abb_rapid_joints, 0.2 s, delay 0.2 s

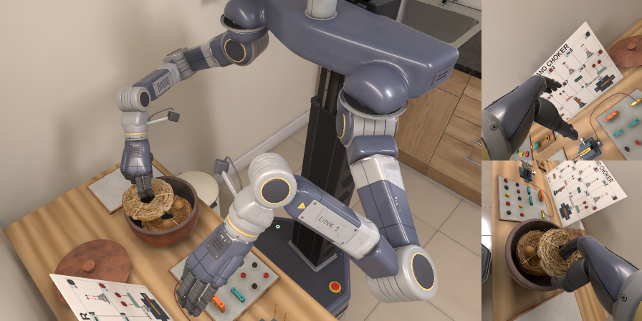R joints 66 59 -86 105 75 -67 -24, 448 -169 916, 1 0 -100, 54 84 0, 45, tips 15 16 124, 23 76 125, 7 76 125, -10 42 56, -22 42 51. L joints 55 70 -56 110 54 -99 35, 492 251 1075, 0 0 -100, -100 0 0, 96, tips 15 12 123, 21 -106 124, 4 -106 125, -13 -107 122, -28 -104 102. Torso joints 592. Base. Camera 635 554 1713, -40 -58 -71, -81 58 -1
T_ROB_R: MoveAbsJ [66.3,58.9,-85.8,105.0,74.8,-66.8,-24.4], vmax, fine, tool0;
T_ROB_R: g_MoveTo 44.8;
T_ROB_R: Set_thumb [14.9,16.0,124.3];
T_ROB_R: Set_index [23.4,76.0,125.5];
T_ROB_R: Set_middle [7.0,75.7,125.4];
T_ROB_R: Set_ring [-9.9,42.0,56.2];
T_ROB_R: Set_little [-22.2,41.8,51.3];
T_ROB_L: MoveAbsJ [55.3,69.9,-56.3,110.4,54.1,-98.7,34.9], vmax, fine, tool0;
T_ROB_L: g_MoveTo 96.0;
T_ROB_L: Set_thumb [15.1,12.0,123.1];
T_ROB_L: Set_index [21.1,-105.7,124.2];
T_ROB_L: Set_middle [4.0,-106.2,125.3];
T_ROB_L: Set_ring [-12.5,-106.9,121.5];
T_ROB_L: Set_little [-28.1,-104.4,102.2];
Set_torso [591.7];
Set_base [0.0,0.0,0.0];

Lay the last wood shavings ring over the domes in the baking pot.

T_ROB_R: MoveAbsJ [67.2,57.2,-88.5,109.6,74.4,-67.6,-25.8], vmax, fine, tool0;
T_ROB_R: g_MoveTo 30.1;
T_ROB_R: Set_thumb [15.4,27.6,122.5];
T_ROB_R: Set_index [23.6,70.7,125.2];
T_ROB_R: Set_middle [6.5,69.6,124.1];
T_ROB_R: Set_ring [-10.1,41.3,56.4];
T_ROB_R: Set_little [-21.5,41.0,52.0];
T_ROB_L: MoveAbsJ [55.3,69.8,-56.4,110.3,54.0,-98.6,34.9], vmax, fine, tool0;
